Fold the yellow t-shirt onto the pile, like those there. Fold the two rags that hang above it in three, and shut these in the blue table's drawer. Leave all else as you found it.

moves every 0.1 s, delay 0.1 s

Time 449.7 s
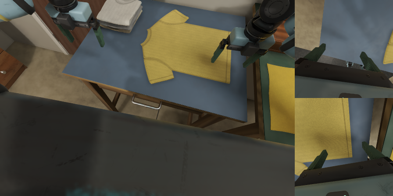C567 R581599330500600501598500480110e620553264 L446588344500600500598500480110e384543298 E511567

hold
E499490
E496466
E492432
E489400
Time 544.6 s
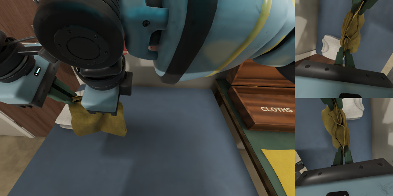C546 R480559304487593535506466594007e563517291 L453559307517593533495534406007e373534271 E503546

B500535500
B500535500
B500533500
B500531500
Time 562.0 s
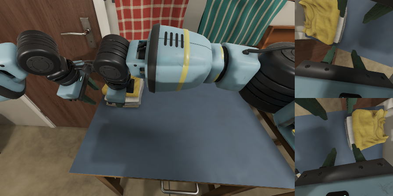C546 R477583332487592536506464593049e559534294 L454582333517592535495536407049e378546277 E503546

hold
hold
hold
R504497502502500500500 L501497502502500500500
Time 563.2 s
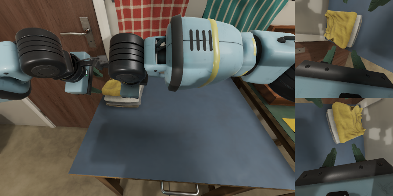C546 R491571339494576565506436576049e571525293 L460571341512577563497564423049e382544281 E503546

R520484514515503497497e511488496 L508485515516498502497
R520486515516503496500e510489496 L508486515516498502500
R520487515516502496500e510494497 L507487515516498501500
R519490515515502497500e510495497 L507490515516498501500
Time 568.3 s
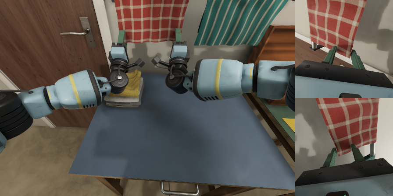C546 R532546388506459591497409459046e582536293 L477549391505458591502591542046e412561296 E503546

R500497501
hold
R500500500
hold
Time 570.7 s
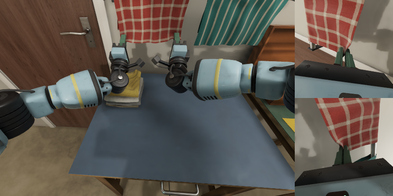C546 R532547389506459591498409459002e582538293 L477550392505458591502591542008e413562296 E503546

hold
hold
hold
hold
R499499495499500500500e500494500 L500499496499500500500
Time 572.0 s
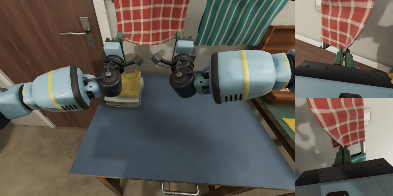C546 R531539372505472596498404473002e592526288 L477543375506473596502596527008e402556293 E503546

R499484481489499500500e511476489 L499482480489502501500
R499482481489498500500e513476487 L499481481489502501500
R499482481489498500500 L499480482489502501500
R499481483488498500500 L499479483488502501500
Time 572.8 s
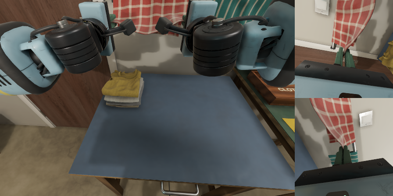C546 R530522356499507600499400507002e602506276 L476524359513507599499600493008e394536290 E503546

R500479485487498500500e510497492 L500477485487502501500
R500480487486498499500e507497494 L500478486486502502500
R500479487486498499500e504496495 L500478487486502502500
R499479486487498499500e501499499 L500476486486502502500
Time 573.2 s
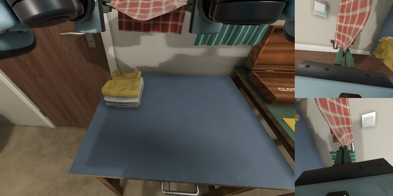C546 R530513350496527596498404527002e605504273 L475514353516527595495596474008e395525288 E503546

R500479486487498499500e498501502 L500477486486503502500
R500481489487498499500e496497501 L501479488487503502500
R500483491489498500500e495496501 L501482491489502502500
R500486493492498500500e495498502 L500486493492501501500
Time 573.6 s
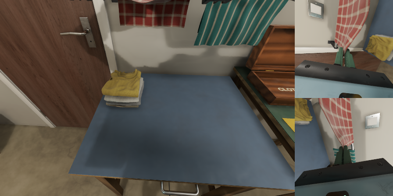C546 R530504344493545589496411545002e604504273 L476505348518545587491589456008e398515287 E503546

R500491495495499500500e496499502 L500490495495501501500
R500495498498500500500e497500502 L500495498
L500498499499500500500
hold
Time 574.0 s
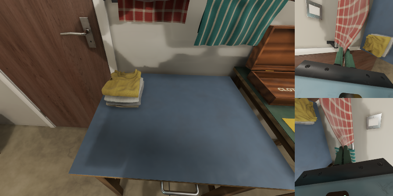C546 R530502343492549587495413549002e602504274 L476502346518550585489587451008e400513287 E503546

hold
hold
hold
hold
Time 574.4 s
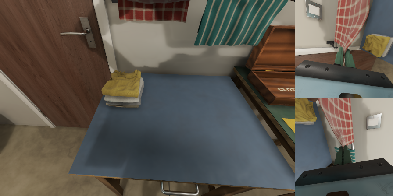C546 R530502343492549587495413549002e602504274 L476502346518550585490587451008e400513287 E503546

hold
hold
hold
hold
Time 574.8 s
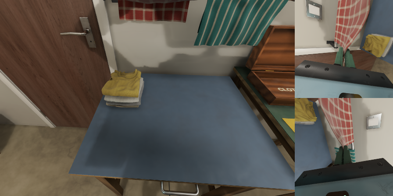C546 R530502343492549587495413549002e602504274 L476502346518550585490587451008e400513287 E503546

hold
hold
hold
hold
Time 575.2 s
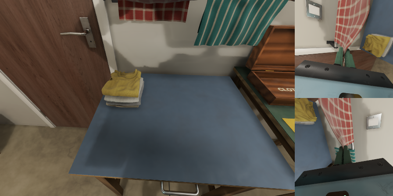C546 R530502343492549587495413549002e602504274 L476502346518550585490587451008e400513287 E503546

hold
B497498500
B486493500
B471487500
R502498494500500500500 B459482499
R501497493 B453479499
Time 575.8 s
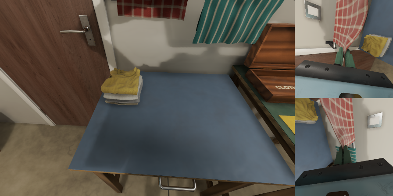C546 R530502343492550587495413549002e604503270 L476502346518550584490586451008e401513283 E503546

L501499498 B455480499
B463483500
B475489500
hold
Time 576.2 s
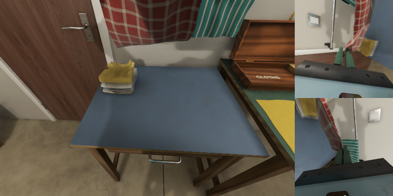C545 R530502343492549587495413549002e602504275 L476502346518550585489587452008e399513288 E503546

hold
hold
R500501502
hold
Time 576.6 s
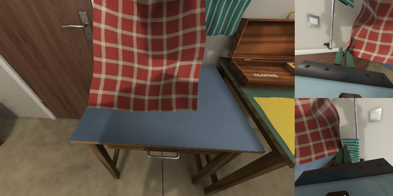C546 R530502343492550586495413549002e602503274 L476502346518550585490587451008e400513286 E503546

hold
hold
hold
hold
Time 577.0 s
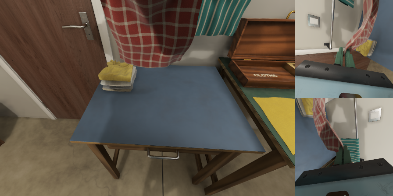C546 R530502343492550587495413549002e602504274 L476502346518550585490587451008e400513287 E503546

hold
hold
hold
hold
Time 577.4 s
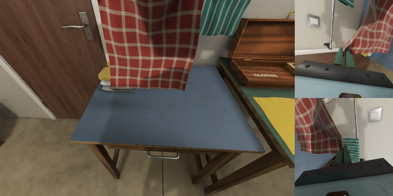C546 R530502343492550587495413549002e602504274 L476502346518550585490587451008e400513287 E503546

hold
hold
hold
hold
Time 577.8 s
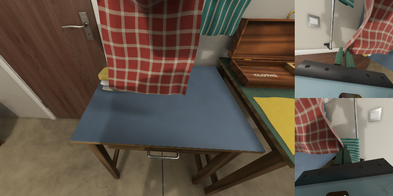C546 R530502343492550587495413549002e602504274 L476502346518550585490587451008e400513287 E503546

hold
hold
hold
hold
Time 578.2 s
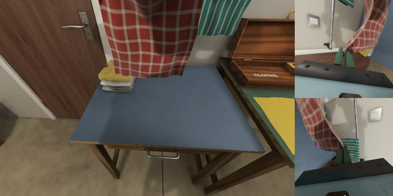C546 R530502343492550587495413549002e602504274 L476502346518550585490587451008e400513287 E503546

hold
hold
hold
hold
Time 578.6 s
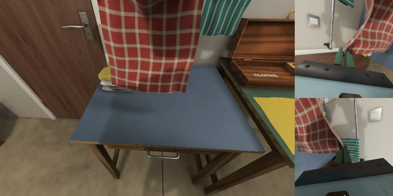C546 R530502343492550587495413549002e602504274 L476502346518550585490587451008e400513287 E503546

hold
hold
hold
hold
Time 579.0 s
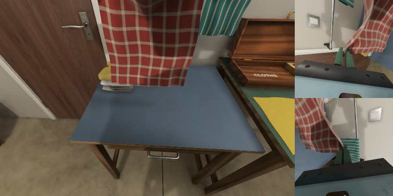C546 R530502343492550587495413549002e602504274 L476502346518550585490587451008e400513287 E503546

hold
hold
hold
hold
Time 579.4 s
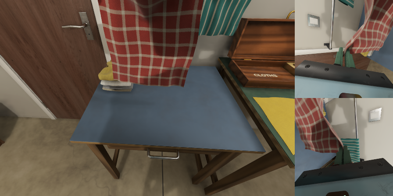C546 R530502343492550587495413549002e602504274 L476502346518550585490587451008e400513287 E503546

hold
hold
hold
hold
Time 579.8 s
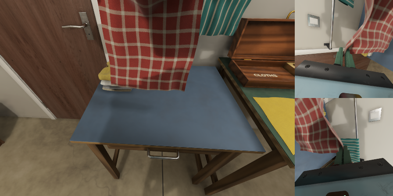C546 R530502343492550587495413549002e602504274 L476502346518550585490587451008e400513287 E503546

hold
hold
hold
hold
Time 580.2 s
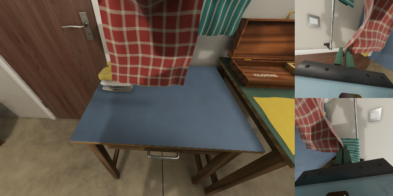C546 R530502343492550587495413549002e602504274 L476502346518550585490587451008e400513287 E503546

hold
hold
hold
hold
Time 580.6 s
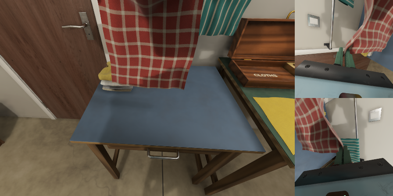C546 R530502343492550587495413549002e602504274 L476502346518550585490587451008e400513287 E503546

hold
hold
hold
hold
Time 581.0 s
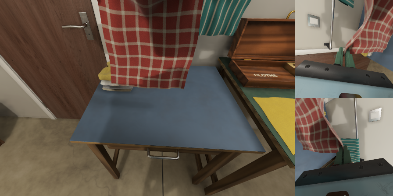C546 R530502343492550587495413549002e602504274 L476502346518550585490587451008e400513287 E503546

hold
hold
hold
hold
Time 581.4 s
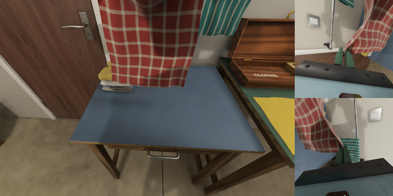C546 R530502343492550587495413549002e602504274 L476502346518550585490587451008e400513287 E503546

hold
hold
hold
hold
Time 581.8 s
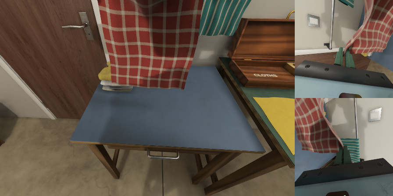C546 R530502343492550587495413549002e602504274 L476502346518550585490587451008e400513287 E503546

hold
hold
hold
hold
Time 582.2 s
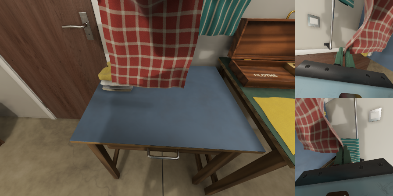C546 R530502343492550587495413549002e602504274 L476502346518550585490587451008e400513287 E503546

hold
hold
hold
hold
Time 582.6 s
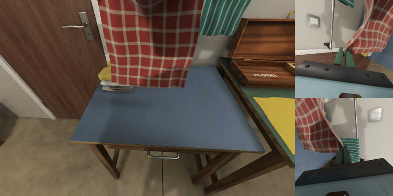C546 R530502343492550587495413549002e602504274 L476502346518550585490587451008e400513287 E503546

hold
hold
hold
R503502502499500500500 L502502502499500500500
R505504505498501500500 L503504505498499500500
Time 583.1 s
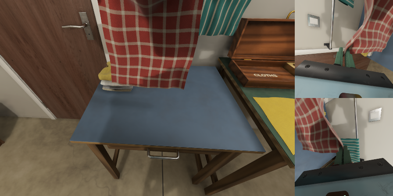C546 R530502343492550586495413549002e603504274 L476502346518550585490587451008e400513287 E503546

R509507508496501500500 L505507508497499501500
R511510510495501500500 L507509510495499501500
R513512511494501500500 L509512511494498501500
R514513512494502500500 L510514512494498501500
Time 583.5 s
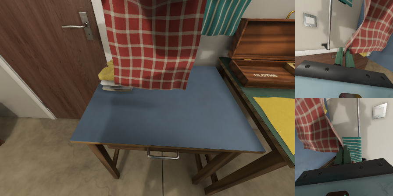C546 R534506347494555583496417555002e604506275 L478505350516555582489583446008e405513290 E503546

R514514513494502499500 L509516513494498501500
R513516513493502499500 L508516513493498501500
R512516512493502500500 L508516512493498501500
R511516511493502500500 L509516511494498501500
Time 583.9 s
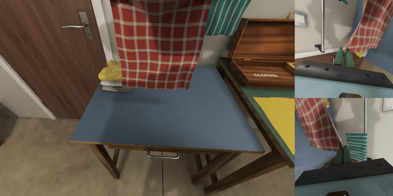C546 R540512352496563577497423563002e604509276 L482512356513564576490577437008e412514293 E503546

R510517511493502500500 L508517511494498501500
R509517511493502499500 L508517511494498501500
R509519511494502500500 L508518511494497501500
R508520512494502500500e497504504 L508520512493497501500
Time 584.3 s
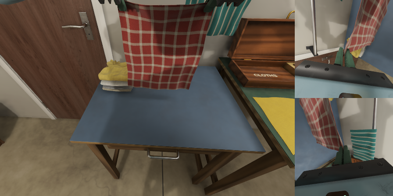C546 R545520357499571570499430571002e603512279 L486520361509571570491570430008e419516295 E503546

R508520512493503500500 L508521512493497500500
R507520511493503500500 L508521511494497500500
R506522509493503500500 L506521509494498501500
R505520507494503500500 L505521507494498501500
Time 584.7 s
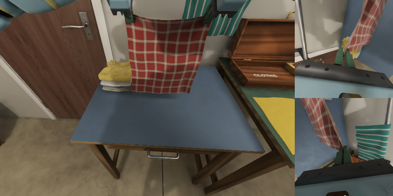C546 R548530363501578562502438578002e601515281 L490529366505578562494563422007e426519298 E503546

R503519502494502500500 L503520502494498500500
R501518496495501500500 L501518496494498500500e502503501
R500517488495501500500 L500516488495499500500
R500516481495501500500 L499515481496500500500
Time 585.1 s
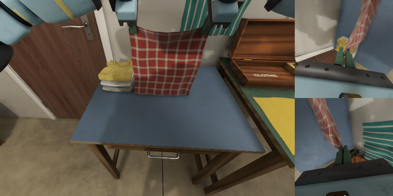C546 R549538362503583555504445583002e601518282 L491538366503584555495555417007e427521298 E503546

R499515480496500500500 L498515480496500501500
R499515481497500500500 L499515481496500501500
R499515481497500500500e510503495 L500515481496500500500
R499515481496500500500e509502495 L499515481497500500500
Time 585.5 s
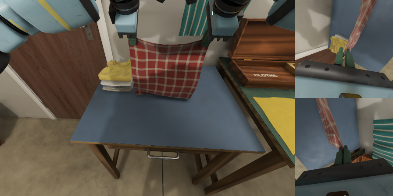C546 R548546353503587550505450586002e605520280 L490545356503587550495550413007e423525299 E503546

R499514481496500500500 L499515481497500500500
R499515481497500500500 L499514482496500500500
R500516482496500501500 L499515482496500500500
R499516482496500501500 L499516482496500500500
